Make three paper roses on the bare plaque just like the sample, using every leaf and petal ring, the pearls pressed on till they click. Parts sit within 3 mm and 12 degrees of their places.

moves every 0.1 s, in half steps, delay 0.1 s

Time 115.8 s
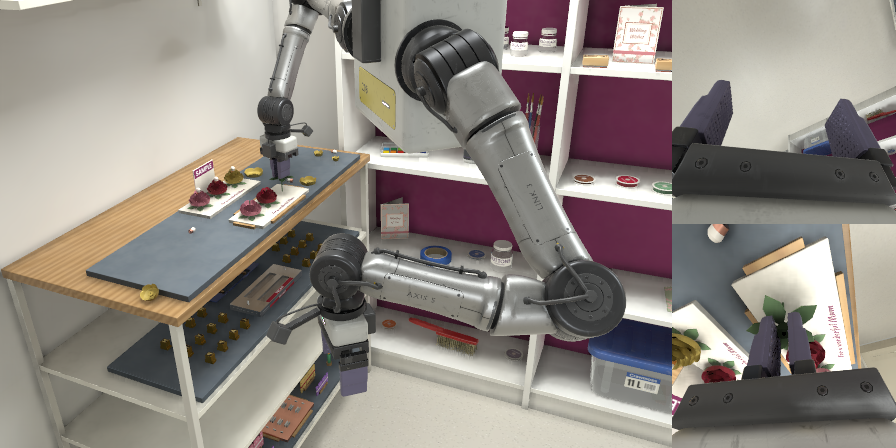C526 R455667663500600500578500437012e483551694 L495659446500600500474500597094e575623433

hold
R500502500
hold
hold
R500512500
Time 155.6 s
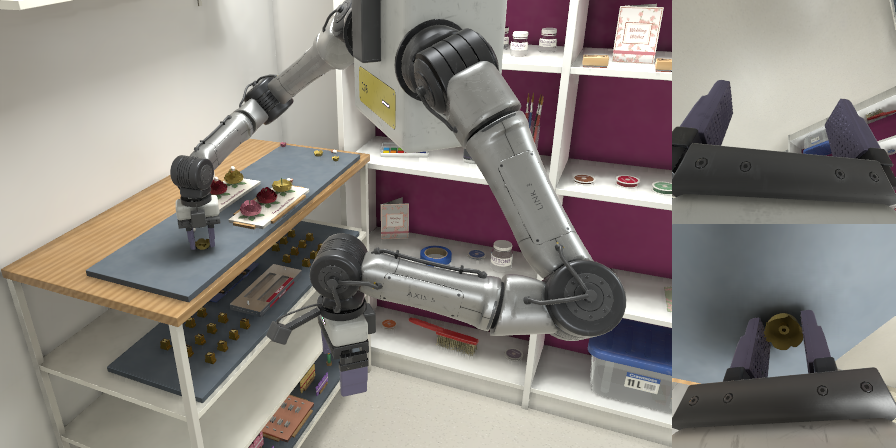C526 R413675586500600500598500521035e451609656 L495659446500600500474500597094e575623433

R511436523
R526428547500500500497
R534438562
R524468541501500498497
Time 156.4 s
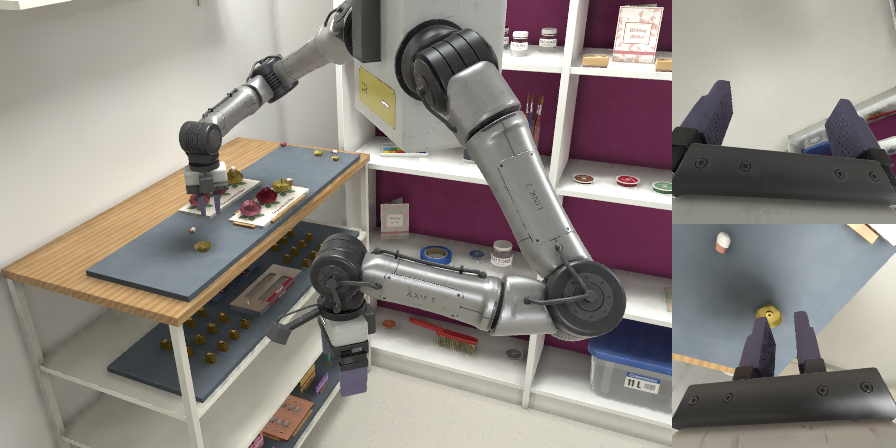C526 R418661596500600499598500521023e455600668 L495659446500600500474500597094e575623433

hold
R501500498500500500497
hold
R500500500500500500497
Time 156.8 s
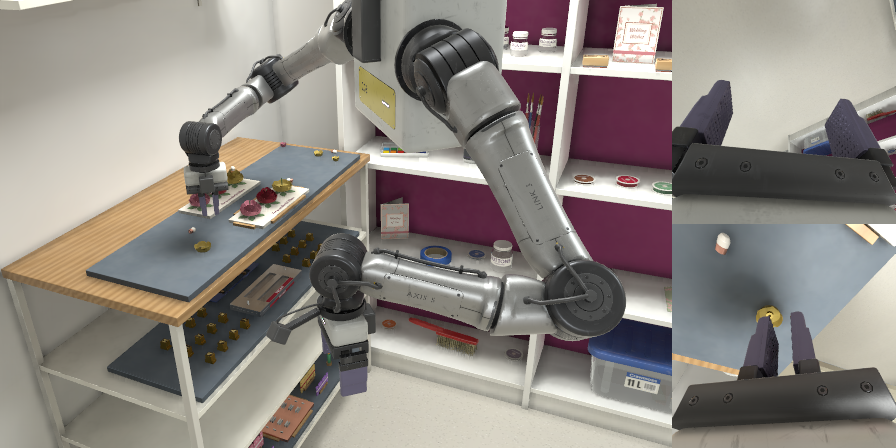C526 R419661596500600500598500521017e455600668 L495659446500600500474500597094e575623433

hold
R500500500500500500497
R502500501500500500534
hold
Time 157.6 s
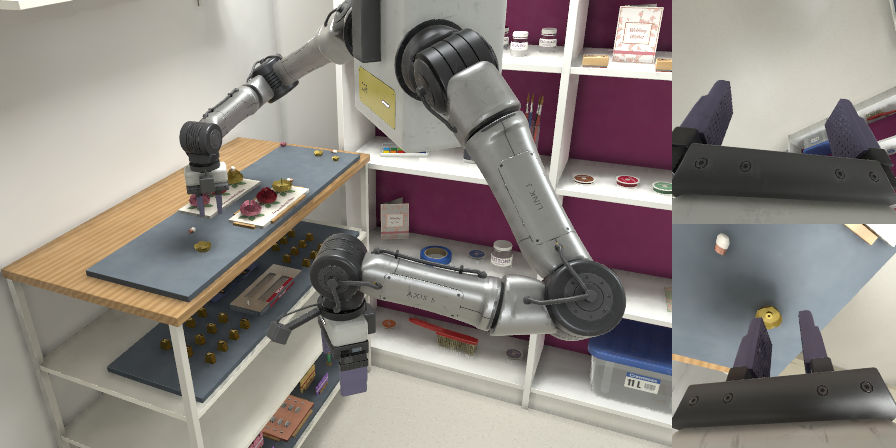C526 R419661596500600500598500521039e455600668 L495659446500600500474500597094e575623433

hold
hold
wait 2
R493516487500492500500
R486532475500484500500
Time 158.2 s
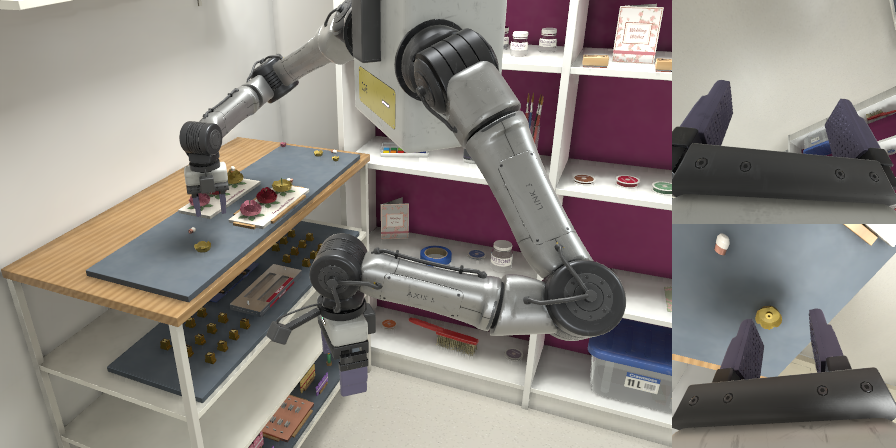C526 R418661596500600500598500521048e455601667 L495659446500600500474500597094e575623433

R479548461500478500500
R479554458500476500500
R482552464500478500500
R487540476500484500500
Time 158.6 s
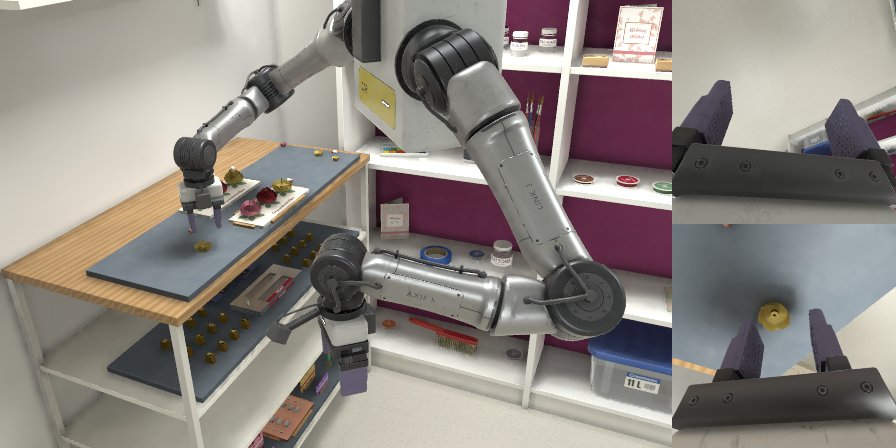C526 R414671588500600500593500536048e451607658 L495659446500600500474500597094e575623433

R492522489
R497508496
hold
R500500500
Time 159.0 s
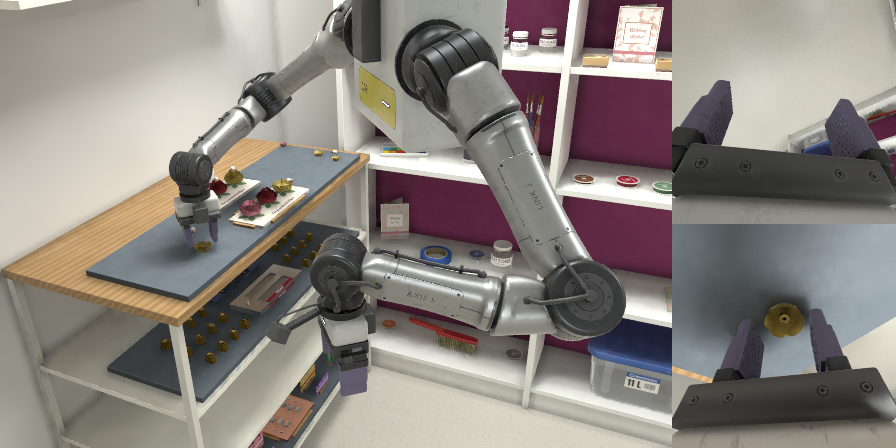C526 R413675586500600500591500541048e451609656 L495659446500600500474500597094e575623433

hold
R499506502502498501500
R500512500
R503520499
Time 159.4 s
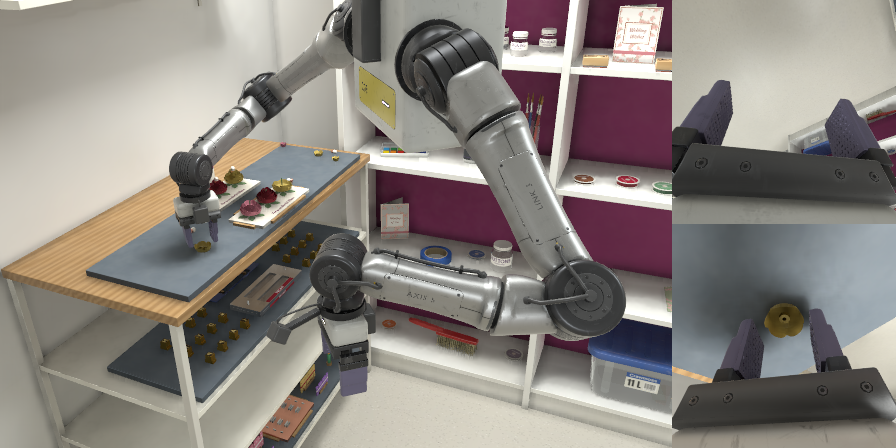C526 R413676586500600500591500541048e451609656 L495659446500600500474500597094e575623433

R502520501
R500514500
hold
hold
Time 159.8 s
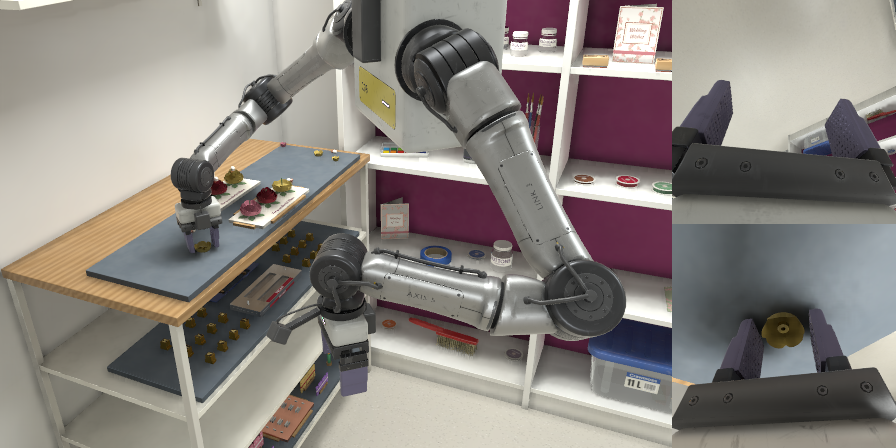C526 R413679586500600500591500542048e451610655 L495659446500600500474500597094e575623433

R500500500499500502497
R501500503499500502496
hold
R500500500501500498497
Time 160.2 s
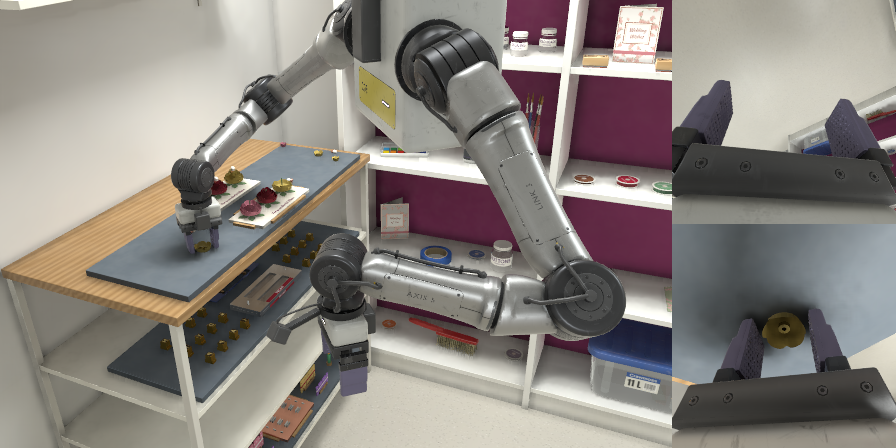C526 R413679586499600500591501542044e451610655 L495659446500600500474500597094e575623433

hold
R500500500500500500497
hold
hold
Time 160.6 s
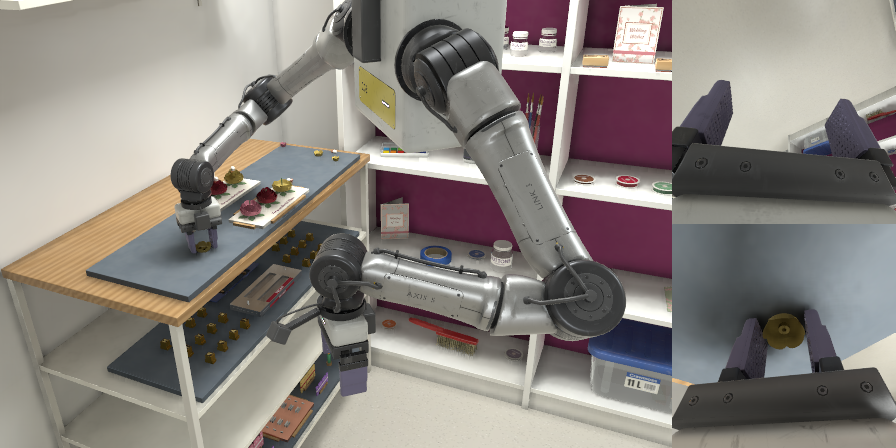C526 R413679586499600500591500542039e451610655 L495659446500600500474500597094e575623433

hold
R500486500
R500472500
R501452503
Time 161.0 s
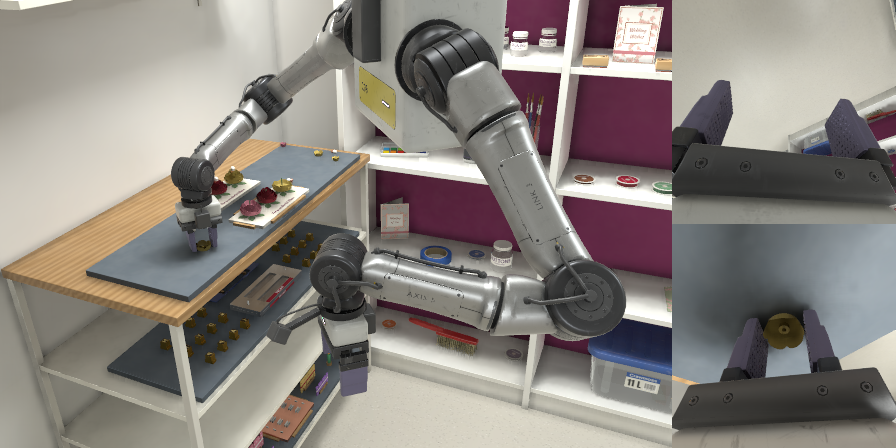C526 R413676586499600500591501541038e451609656 L495659446500600500474500597094e575623433

R505442512
R517430533500502500500
R530428560
R546442583
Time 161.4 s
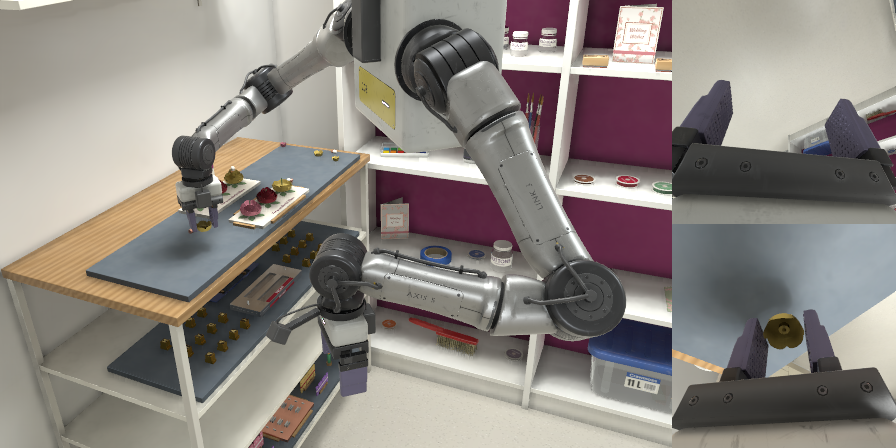C526 R416663593499600500591501541038e453602664 L495659446500600500474500597094e575623433

R553462596
R556482602499502497500
R557494605
R556500606500502500500
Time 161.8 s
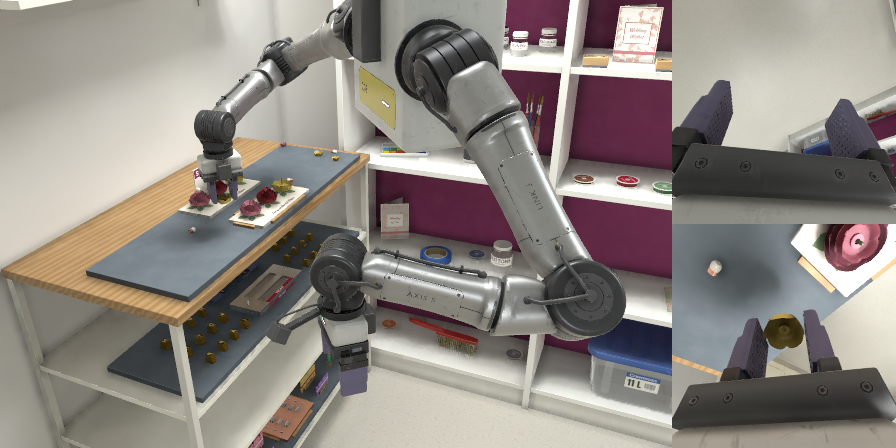C526 R428658613500600500592500540038e465587682 L495659446500600500474500597094e575623433

R557500605500502500500
R557500605
R557500605
R557500605500502500500
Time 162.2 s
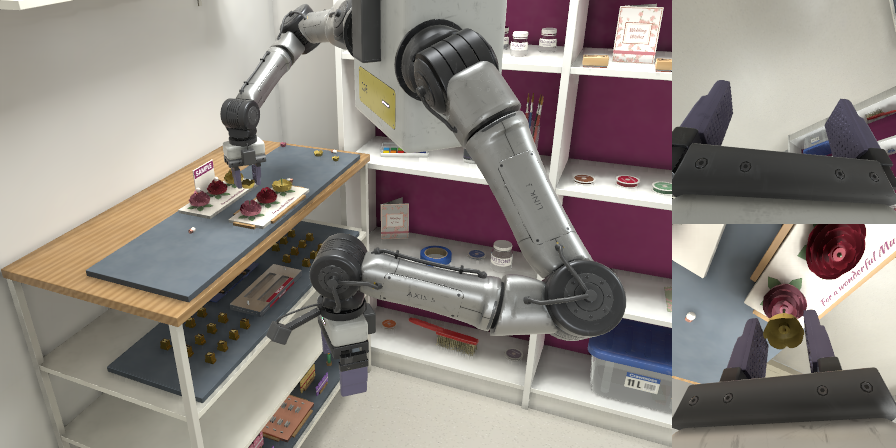C526 R440658635500600500592500539038e479568692 L495659446500600500474500597094e575623433

R555500604
R555502601500502500500
R552504597
R544506578
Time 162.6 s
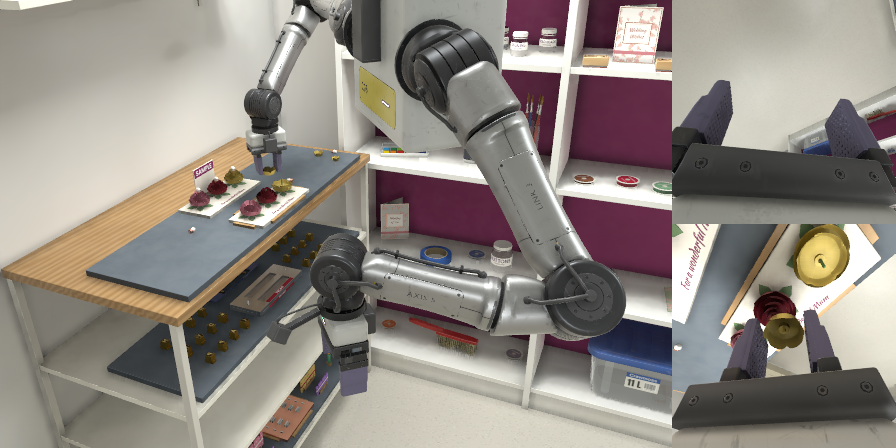C526 R451658656499600500593501538038e487550695 L495660446500600500474500597094e575623433

R530508557501502498500
R515506528
hold
R502500501
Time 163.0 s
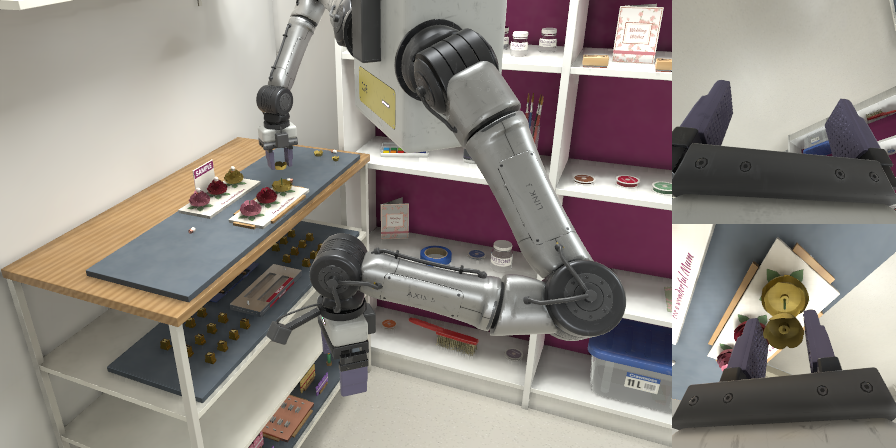C526 R455659663500600500593500537038e489545695 L495659446500600500474500597094e575623433

R500500500
R500504500
R498522499500502500500
R501540498500504500500
R501538498
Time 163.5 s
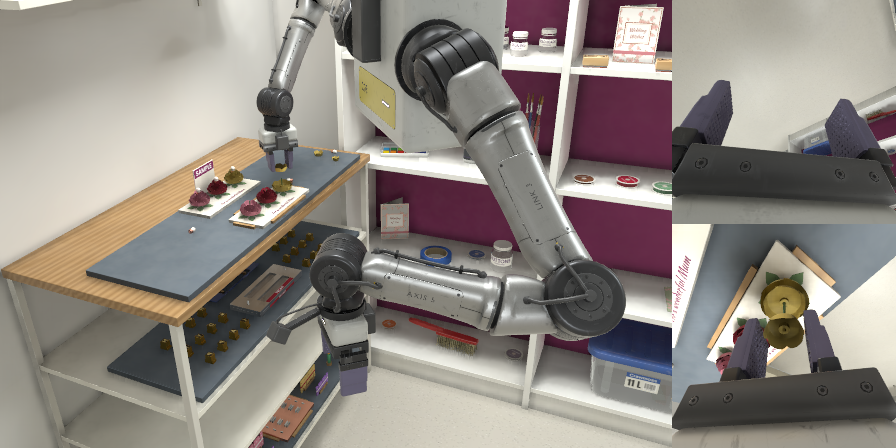C526 R455663663500600500593500536038e487549695 L495659446500600500474500597094e575623433

R500526500
R500516500
R500512500
R500508500
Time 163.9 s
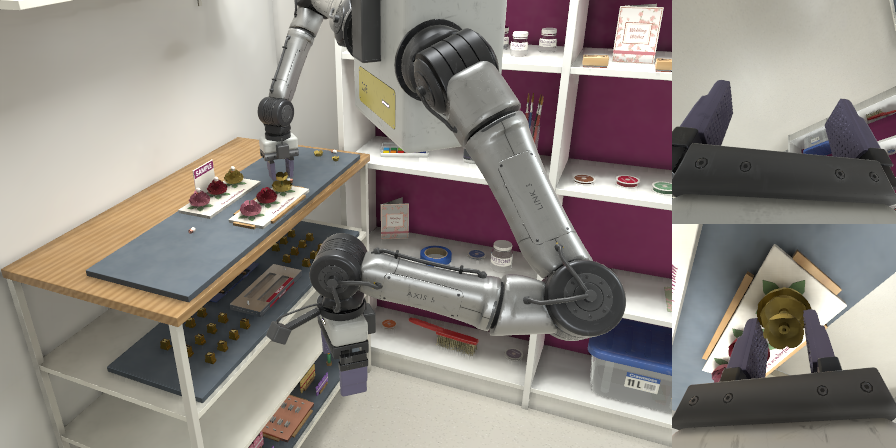C526 R455667663500600500594500535038e486553695 L495659446500600500474500597094e575623433

hold
hold
hold
R500504500
R500508500
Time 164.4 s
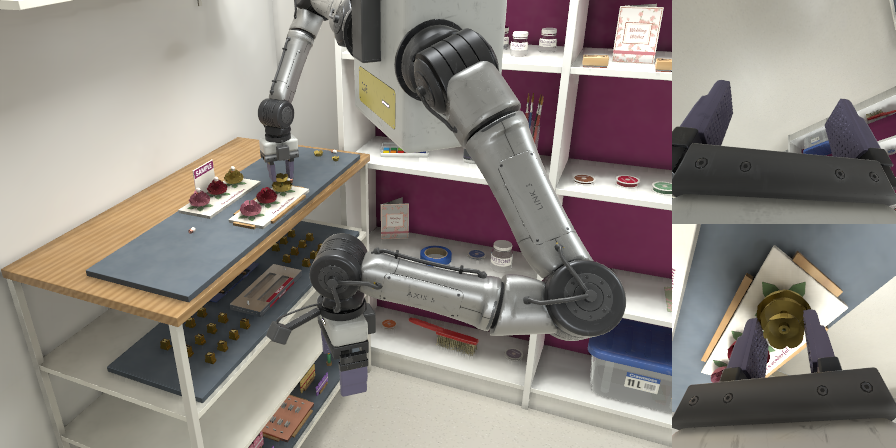C526 R455668663500600500594500535038e486553695 L495659446500600500474500597094e575623433

R500514500
R500514500500500500508
R500510500
hold
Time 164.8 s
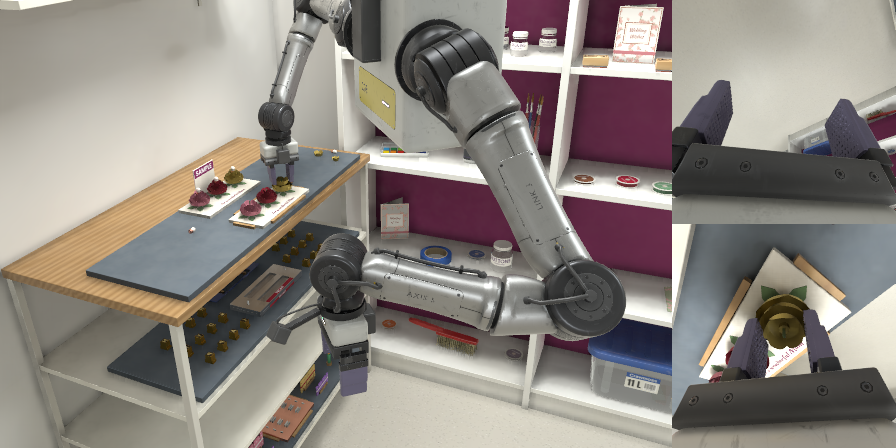C526 R455671663500600500594500535040e485556695 L495659446500600500474500597094e575623433

hold
hold
hold
R500482500
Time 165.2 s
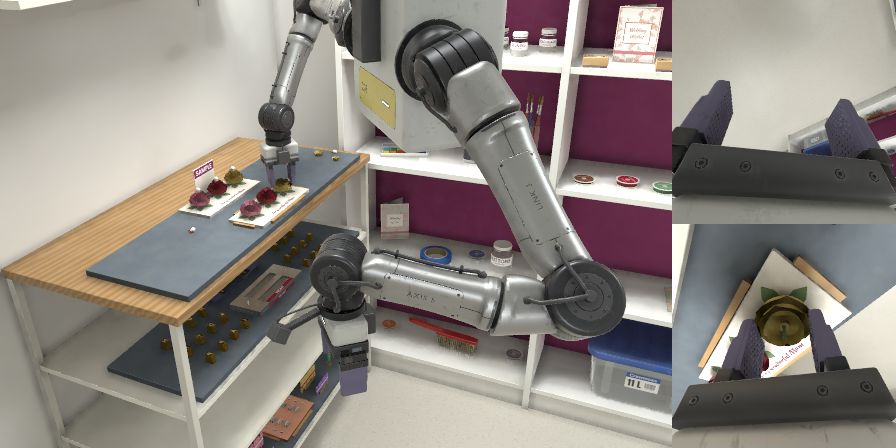C526 R455671663500600500594500535046e485556695 L495659446500600500474500597094e575623433

R500466500
R499460502
R500466500
R500478500
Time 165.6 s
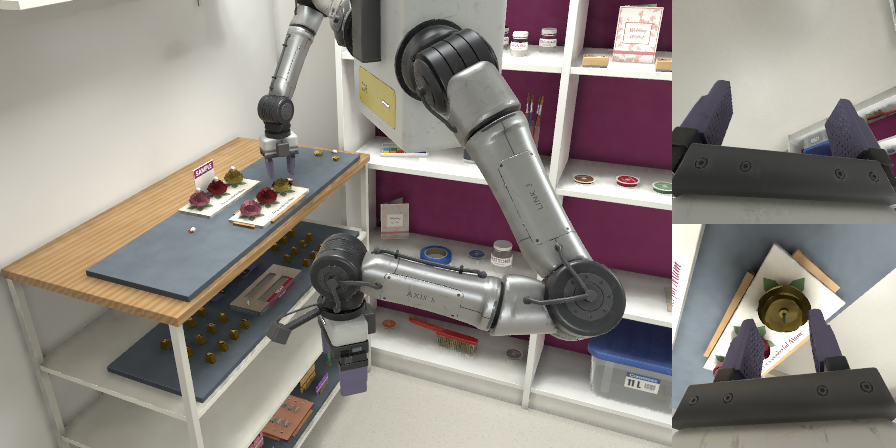C526 R455664663500600500593500536046e487550695 L495659446500600500474500597094e575623433

hold
hold
hold
B502499496
B507494484
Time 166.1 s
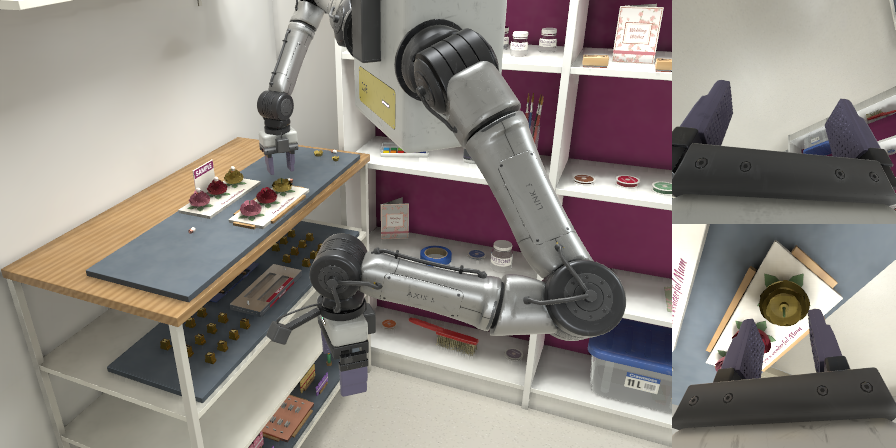C526 R455663663500600500594500535046e488549695 L495660446500600500474500597094e575623433

B514487467
B522482450
B528478438
B532476430
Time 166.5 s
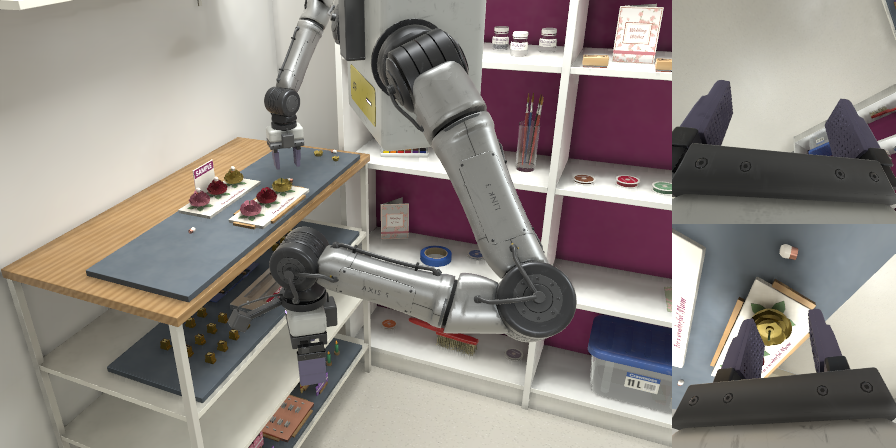C526 R461663677500600500597500523046e497549705 L472659456500600500487500599094e550623434

B533478429
B532481434
B528485443
B522490457
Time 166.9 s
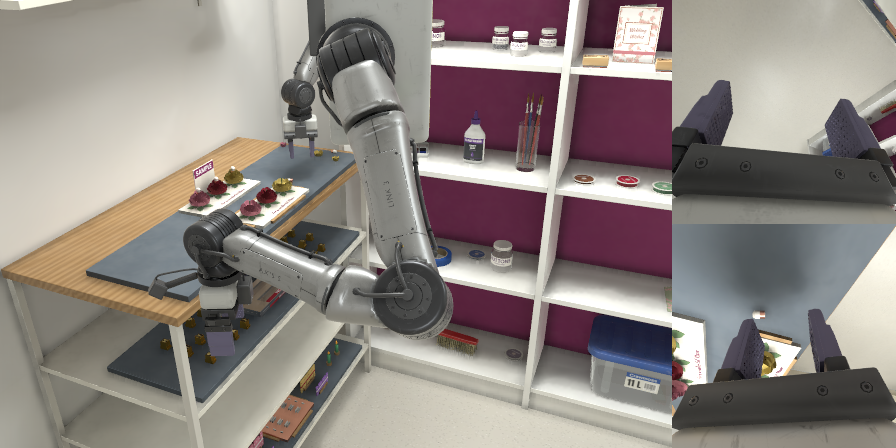C526 R471663694500600500600500504046e512549715 L440659476500600500506500600094e513623438

B513495474
hold
hold
hold
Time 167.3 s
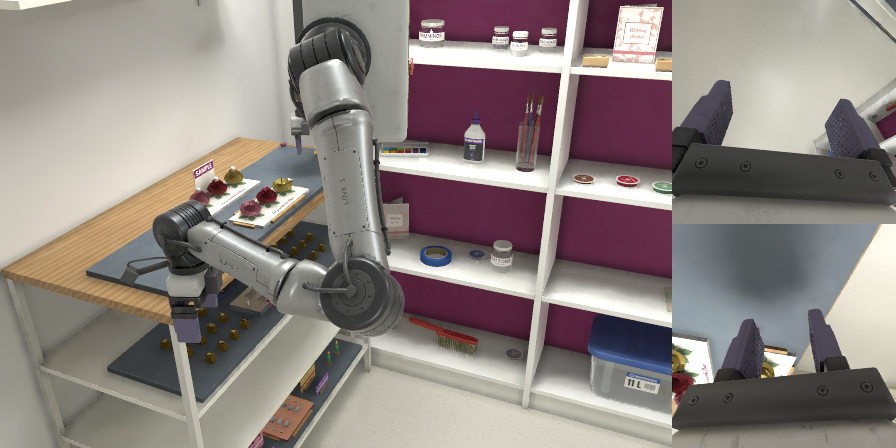C526 R474663697500600500600500500046e516549716 L434660480500600500510500599094e504623440

hold
hold
hold
hold
R502504524500494500492
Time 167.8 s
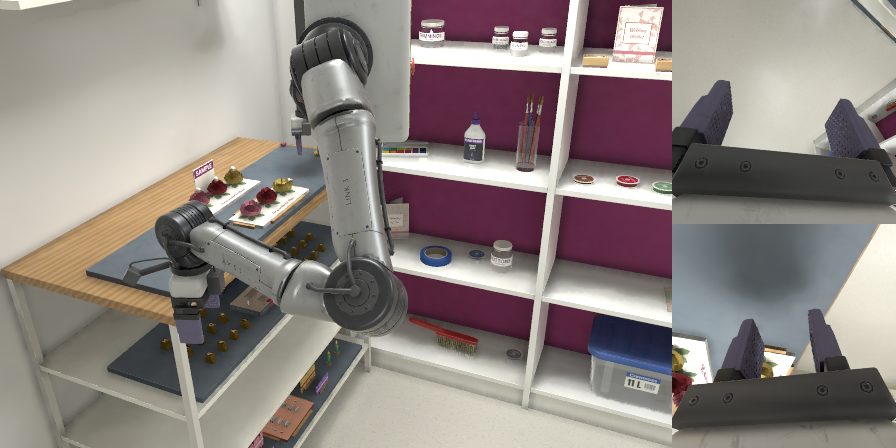C526 R474663697500600500600500500046e516549716 L434659480500600500510500599094e504623440

R505508551500486500500
R510512579500478500500
R511514596500472500500
R512516608500470500500
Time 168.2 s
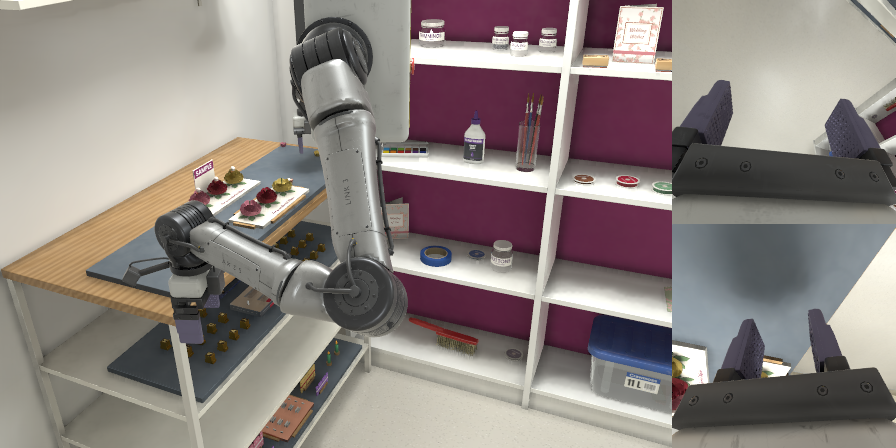C526 R475665709500600500599500511043e515547716 L434659480500600500510500599094e504623440

R511520610500468500500
R512526606500468500500
R511532594502472500500
R507536569502478500500
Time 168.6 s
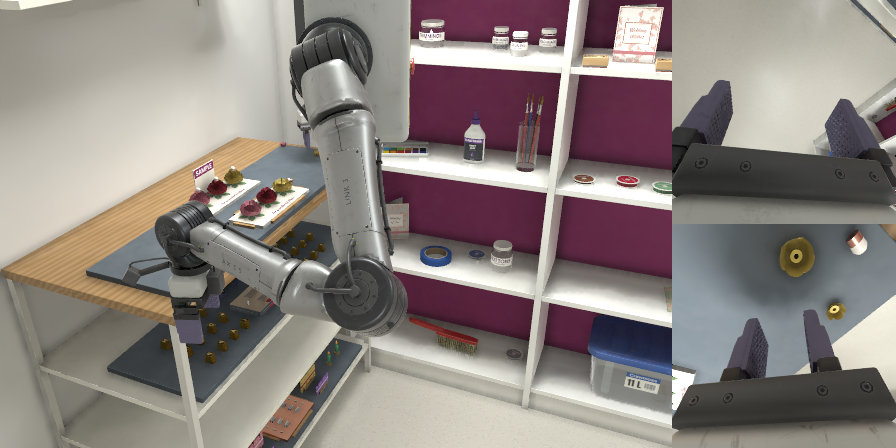C526 R477668728500600499595500530038e514550716 L434659480500600500510500599094e504623440

R506536541500486500500
R502524518500492500500
R502510504
hold
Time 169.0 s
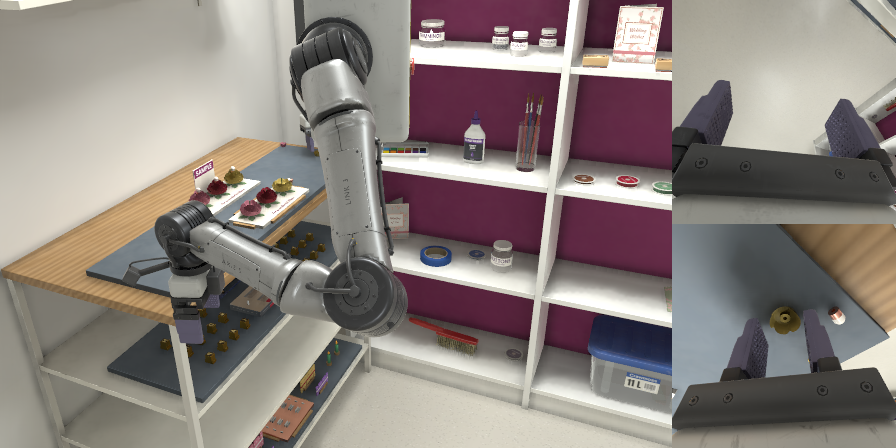C526 R479675739500600500592500540038e513558717 L434659480500600500510500599094e504623440

hold
hold
R502506500
R502512500500502500500
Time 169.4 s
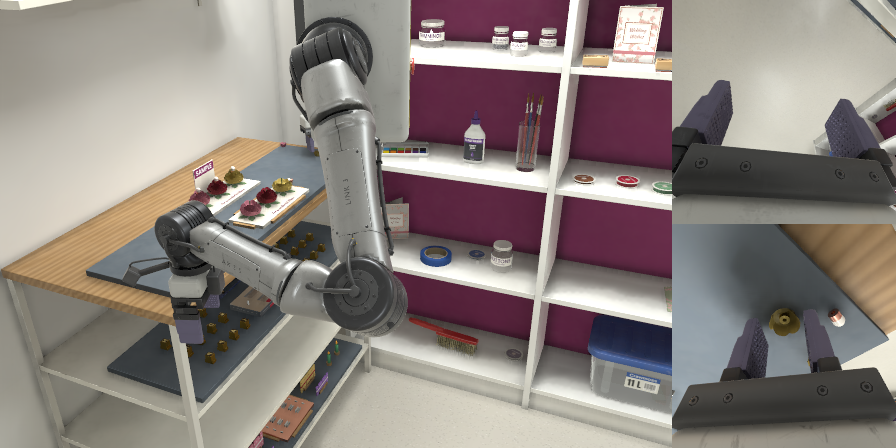C526 R479675739500600500591500540038e513558717 L434659480500600500510500599094e504623440

R502518498
R500520498
hold
R500504500
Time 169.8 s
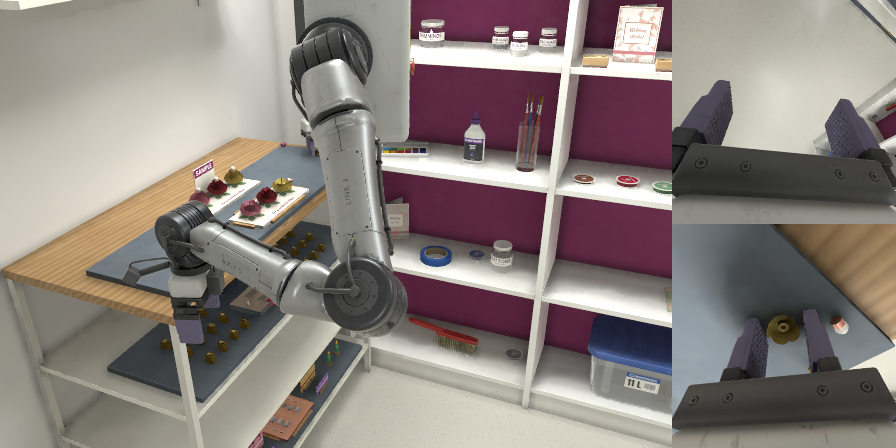C526 R479679738500600500592500540038e512561717 L434659480500600500510500599094e504623440

hold
R500500500500500500497
R498500500500500500496
hold
R500500500500500500497
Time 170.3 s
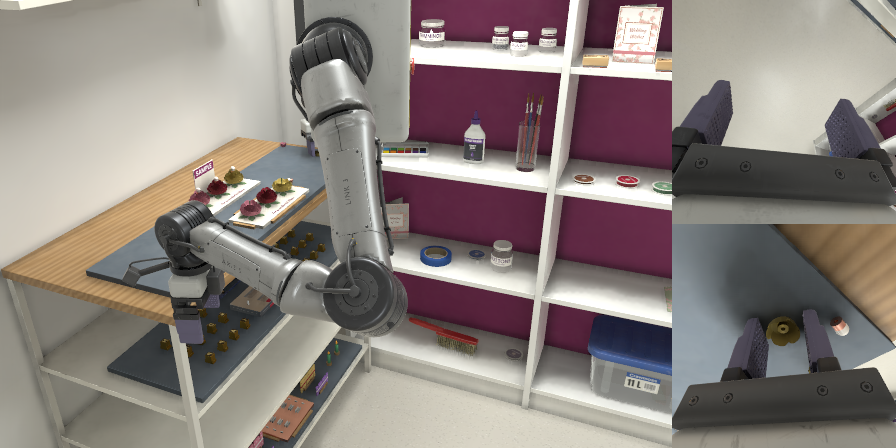C526 R479679738500600500592500540034e512561717 L434659480500600500510500599094e504623440

hold
hold
hold
hold
R500486500
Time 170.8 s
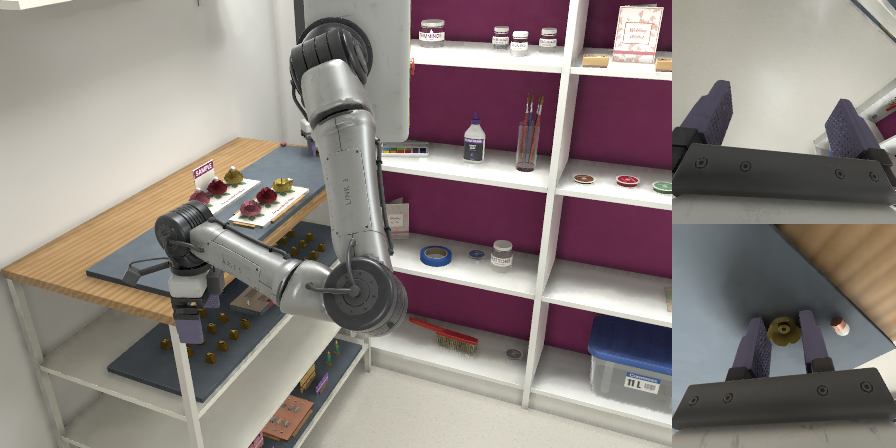C526 R479679738500600500592500540031e512561717 L434659480500600500510500599094e504623440

R500472500
R498456498
R495448489500498500500
R489438467500496500500
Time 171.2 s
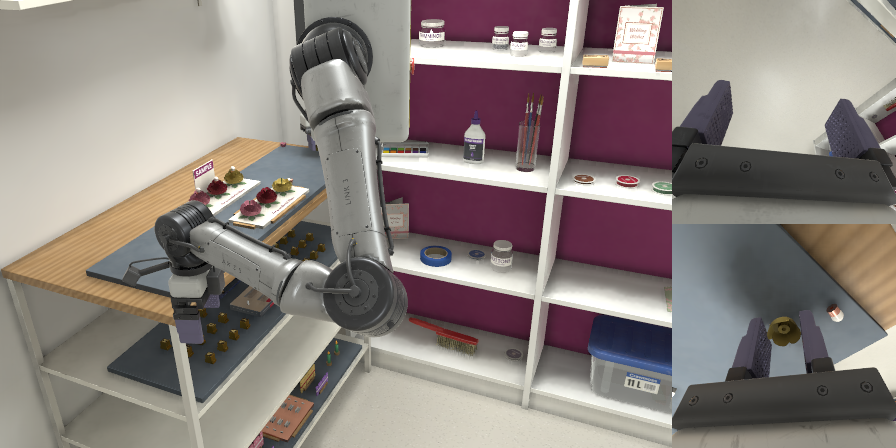C526 R479671738500600500592500540031e514554717 L434659480500600500510500599094e504623440

R482436442500496500500
R476448419500494500500
R471466407498494500500
R468484398498494500500
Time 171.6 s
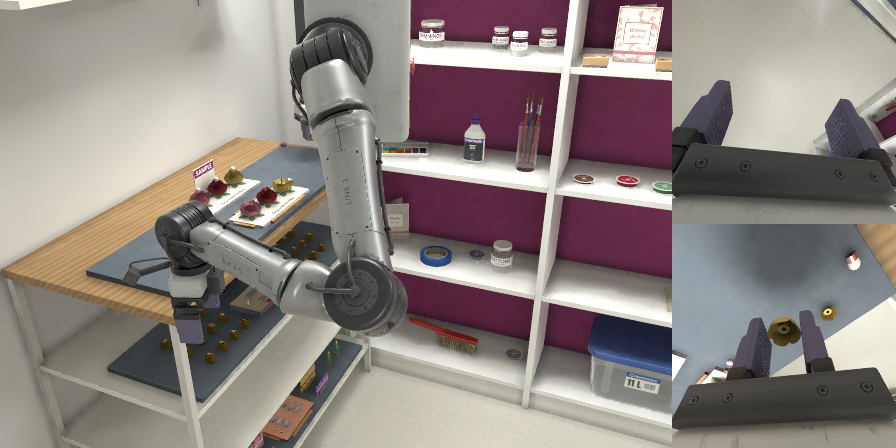C526 R474660723500600500590500544031e515544715 L434660480500600500510500599094e504623440

R466492396500494500500
R466498394500492500500
R468500396500492500500
R468502396498494500500
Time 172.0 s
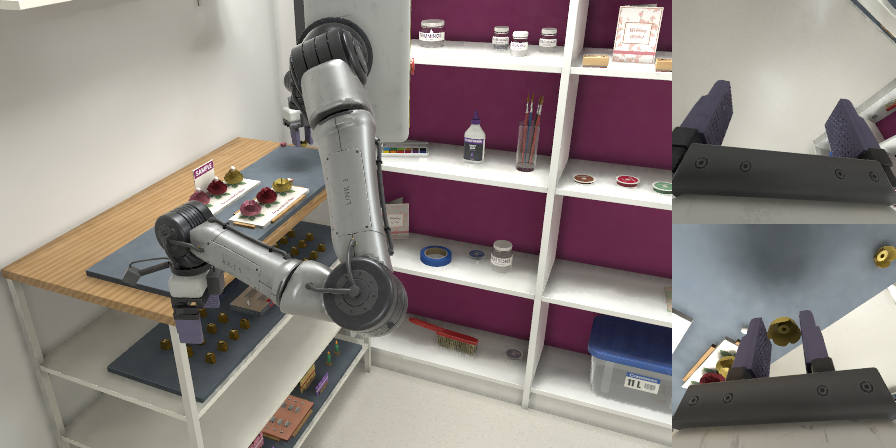C526 R467659701500600501588500548031e514547716 L434659480500600500510500599094e504623440

R466500396498494502500
R466500396500494500500
R468502396500492500500
R470504401500492500500
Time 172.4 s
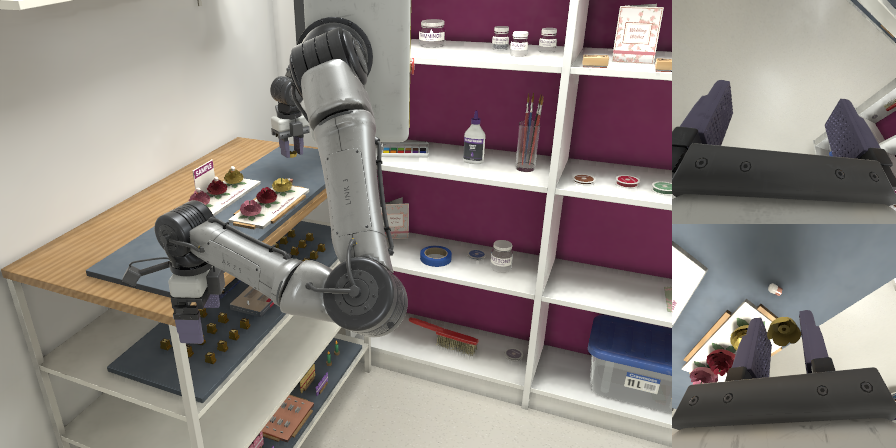C526 R460659680500600500585500552031e511560717 L434659480500600500510500599094e504623440

R471504409500494500500
R477506425498496500500
R483508446498496500500
R493506473
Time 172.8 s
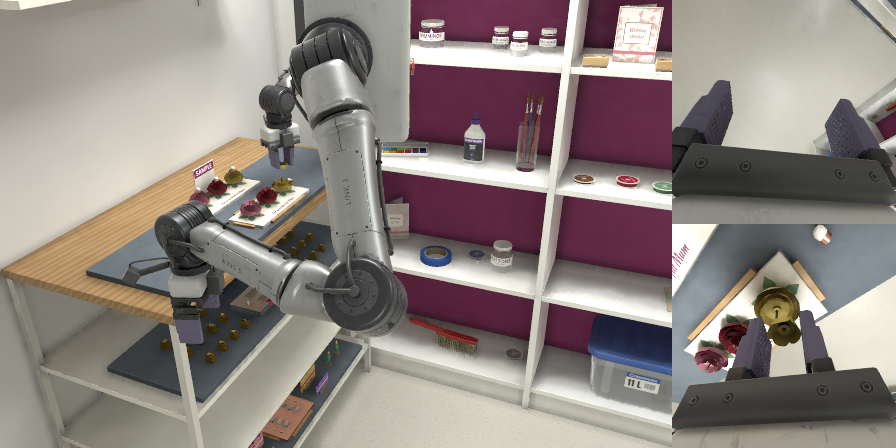C526 R456660664500600500583500555031e506575715 L434659480500600500510500599094e504623440

hold
hold
hold
hold
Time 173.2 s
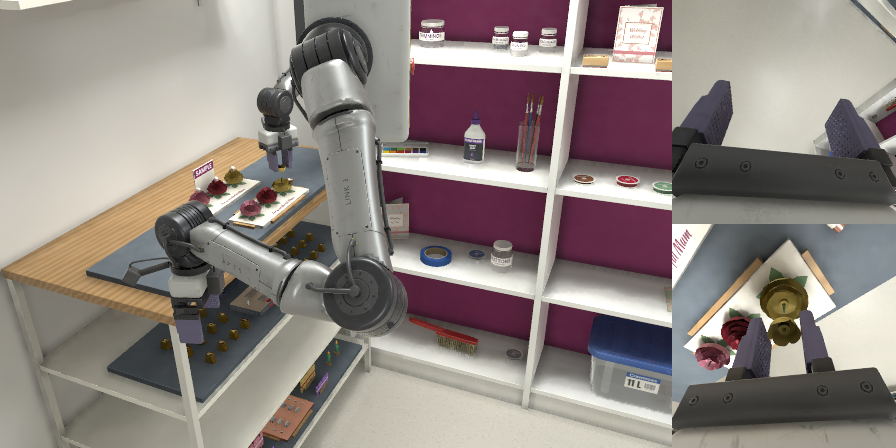C526 R455661663500600500583500556031e506576715 L434659480500600500510500599094e504623440

R500516500500502500500e492504499
R500530500500504500500
R500530498
R502520498
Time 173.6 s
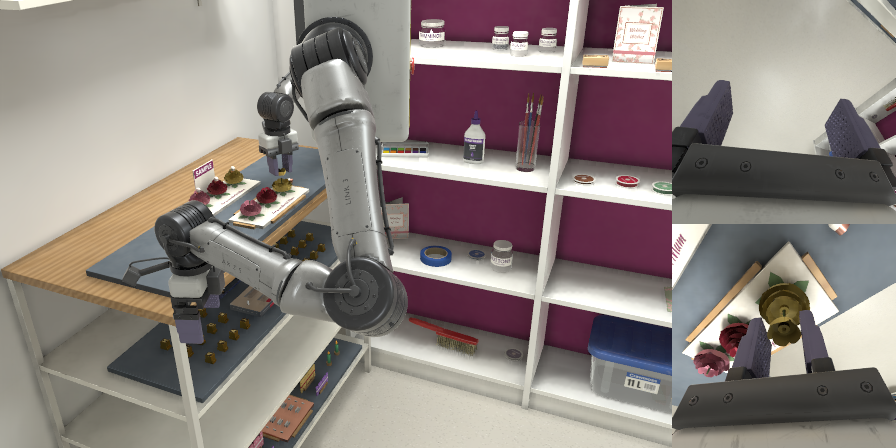C526 R455665663500600500584500554031e504579715 L434659480500600500510500599094e504623440

R502514500
R500514502
hold
hold
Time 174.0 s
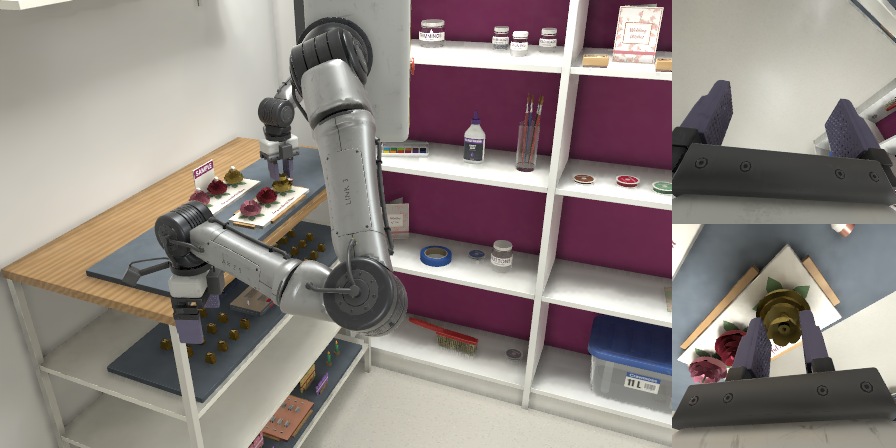C526 R455668663500600500584500554031e504580714 L434659480500600500510500599094e504623440

hold
R500506500
R500512498500500500506
R500512498
hold
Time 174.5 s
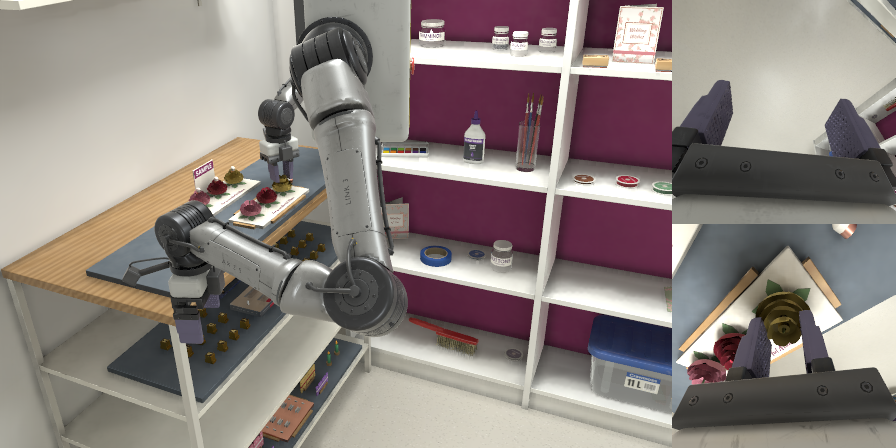C526 R455669663500600500584500554031e504581714 L434659480500600500510500599094e504623440

hold
hold
hold
hold
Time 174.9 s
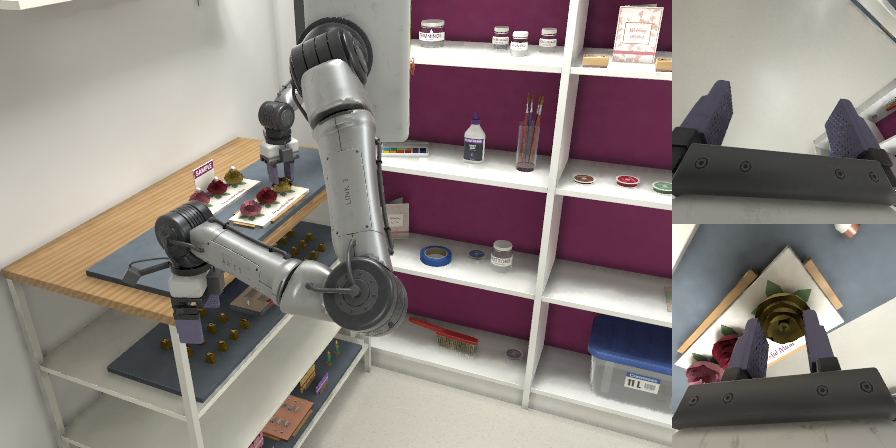C526 R455670663500600500584500554037e504582714 L434659480500600500510500599094e504623440

hold
R500488500
R502476504500500500492
R510476519
R524484539
R540492564
